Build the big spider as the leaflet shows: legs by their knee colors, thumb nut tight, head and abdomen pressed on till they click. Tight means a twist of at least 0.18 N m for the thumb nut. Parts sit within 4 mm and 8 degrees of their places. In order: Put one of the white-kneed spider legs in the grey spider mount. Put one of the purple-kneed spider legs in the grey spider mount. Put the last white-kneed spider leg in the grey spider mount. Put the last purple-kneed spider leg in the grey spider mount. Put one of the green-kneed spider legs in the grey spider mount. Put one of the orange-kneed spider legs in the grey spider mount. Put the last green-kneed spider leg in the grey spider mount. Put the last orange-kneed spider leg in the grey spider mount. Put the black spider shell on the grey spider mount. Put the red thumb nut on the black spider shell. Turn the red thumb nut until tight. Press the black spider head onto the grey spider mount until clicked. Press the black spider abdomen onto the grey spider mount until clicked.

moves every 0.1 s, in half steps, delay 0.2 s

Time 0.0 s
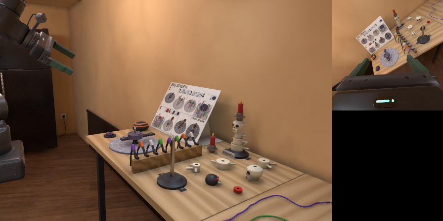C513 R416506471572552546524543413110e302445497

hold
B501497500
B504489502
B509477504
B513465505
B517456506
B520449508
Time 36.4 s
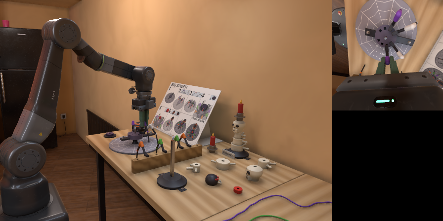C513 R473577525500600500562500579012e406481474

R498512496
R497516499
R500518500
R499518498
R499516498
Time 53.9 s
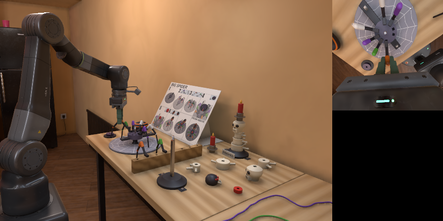C513 R444578535499600500496500400012e393477470

R499518498
R497518499
R499510498
hold
R498500496
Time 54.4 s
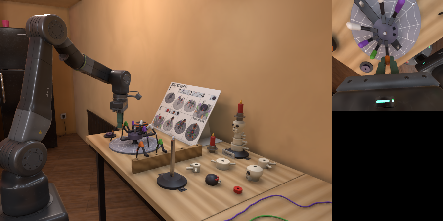C513 R444583535497600500495500400012e394478472

hold
R499500498498500501514
R499500498499500503512
hold
hold
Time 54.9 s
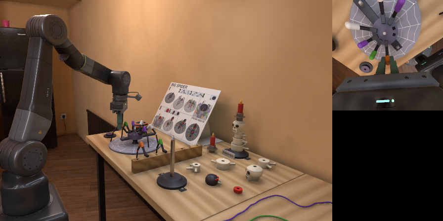C513 R444583535497600500495500400012e394478473

R499496498
R499480498
R503464497500502500500
R522450477499516498500
R547448453498532496500
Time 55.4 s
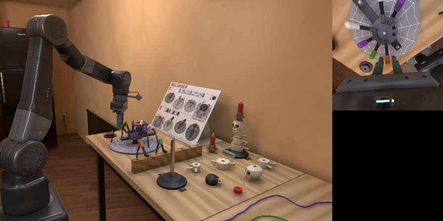C513 R443582535496600500495500400024e394478472

R571460429497542497500
R589480414497546497500
R597492408496548495500
R596496407496548495500
R596500407498548495500
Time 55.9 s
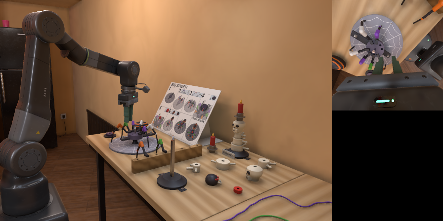C513 R458571521498600499467498406024e396476465

R596504407498546495500
R592510411498546495500
R584514419498546495500
R561518440498536495500
R536518464498524495500
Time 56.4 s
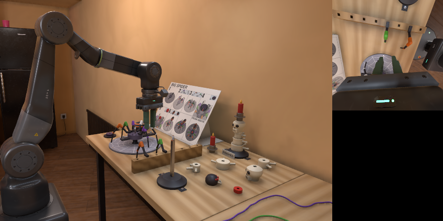C513 R484572497501600498430499429024e406478462

R515512485498512496500
hold
hold
hold
hold
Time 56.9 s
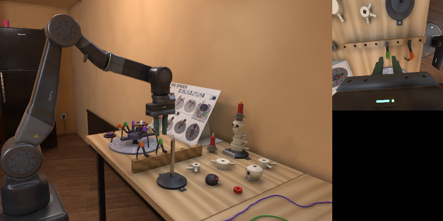C513 R493575488503600496417500444024e412479462

hold
R498500501
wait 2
R497498499500502500500
hold
R497500499500500500500
R497508499
R497518499
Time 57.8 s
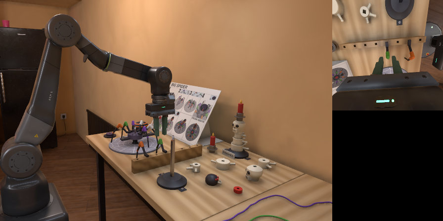C513 R493575488503600496417500445024e412479462

R497532499
R497540499
R500536500
R498524501500500500476
R497510499
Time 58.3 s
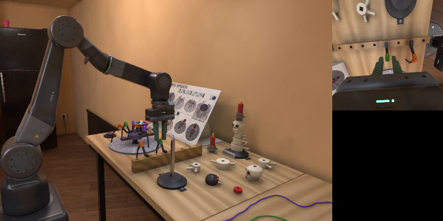C513 R493582488503600496417500445024e414480463

R497502499
hold
R499496498
R499484498
R497468499500504500500
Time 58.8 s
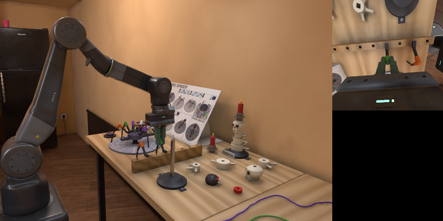C513 R493585488502600496417500445012e415481464

R493462503501528497500
R490466511501554497500
R484476518502572499500
R479484522504582498500
R474488525503584497500
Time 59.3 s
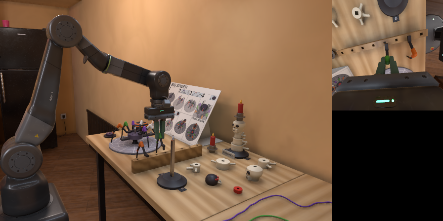C513 R492578489503600496407501463012e412480463

R473488527503584497500
R473490527504586498500
R473492527504586498500
R473492527504586498500
R474492529504586498500
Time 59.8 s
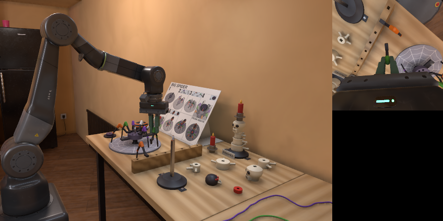C513 R486575496502600497408503538012e408478463

R474492529502586499500
R472494530502584499500
R471494528504584498500
R473496527504586500500
R473496527503586501500
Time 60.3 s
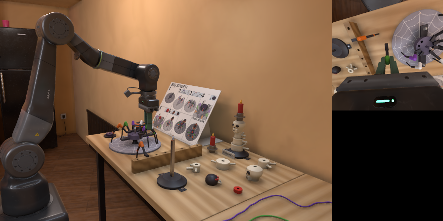C513 R479574504501600497463503593012e404478464

R474496529502586499500
R474498529502586499500
R475500527502586499500
R477500526502584499500
R476502524502584499500
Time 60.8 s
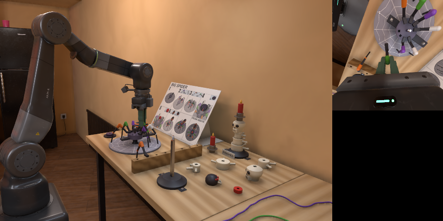C513 R472573512501600499540501591012e401477465

R479506521503582501500
R483508516503574501500
R489514509502552499500
R495518502500528500500
R497512499
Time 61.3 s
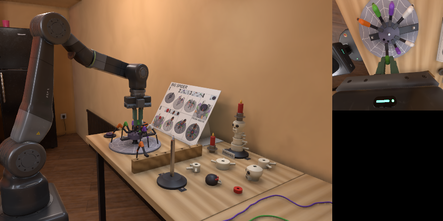C513 R466574518500600500592500539012e400477467

R500504500500502500500
hold
hold
hold
hold
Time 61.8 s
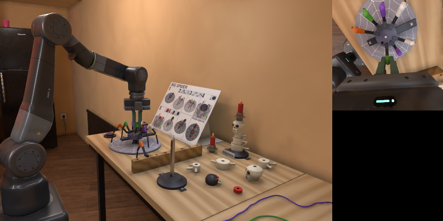C513 R466577519500600500596500527012e400478468

R498498496
R500498496
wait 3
R499506498
R499514498499502498500
R499518498
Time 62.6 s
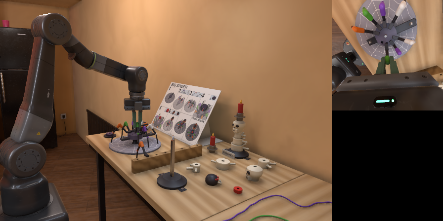C513 R466577519500600500596500527012e400478468

R497518499
R499518498
R500516500
hold
R499502498
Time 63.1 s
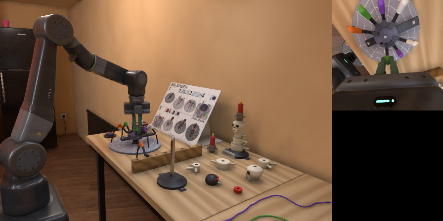C513 R466582519501600499596500526012e401478469

hold
hold
R499500498500500500515
R499500498500500500512
hold
hold
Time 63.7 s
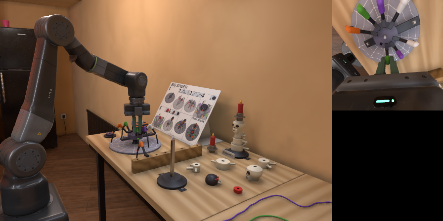C513 R466583519501600500596500527012e402478470

hold
hold
R497490499
R497474499
R500460496500488500500
R501454493500468500500
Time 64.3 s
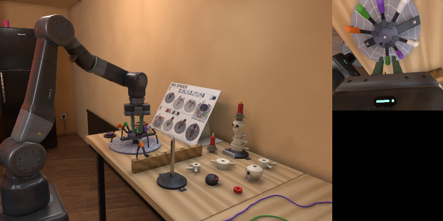C513 R466582519501600500596500527024e402478469

R502460484498446501500
R504474474498428501500
R508484468498418501500
R506490464498414501500
R506492464498414501500
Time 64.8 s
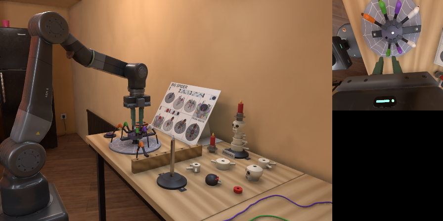C513 R467573516501600499580500560024e399477465

R507492462500414500500
R506494460498414501500
R506496460498414501500
R507498462498414501500
R509498461498414501500
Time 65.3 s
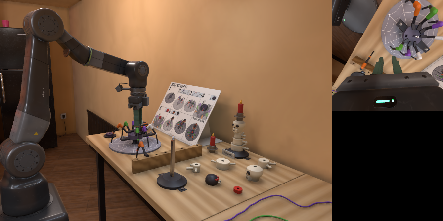C513 R469571506501600499513501599024e397475460

R508498459498414501500
R506500460498414501500
R506500460496414502500
R507502462496414502500
R507502462498414501500
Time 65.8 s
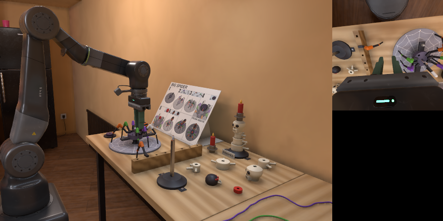C513 R471571496501600499438502579024e396475456

R507504462498414501500
R507504462498416501500
R506506464496414502500
R505510467496416502500
R505512472498420501500
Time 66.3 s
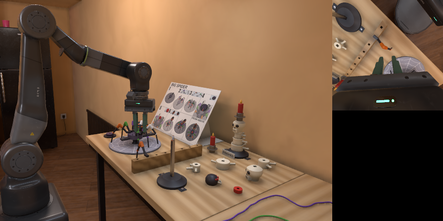C513 R473572485502600498401502511024e395474454

R504512479498434501500
R501510487498452501500
R499508494498474501500
R501504497500490500500
R500500500
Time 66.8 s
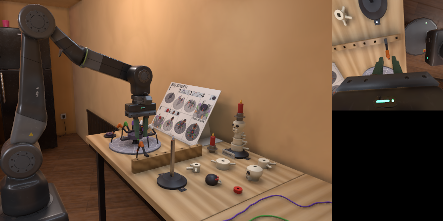C513 R475575479502600497414500448024e396474453

hold
hold
hold
R500508500
R500520500
R499534498
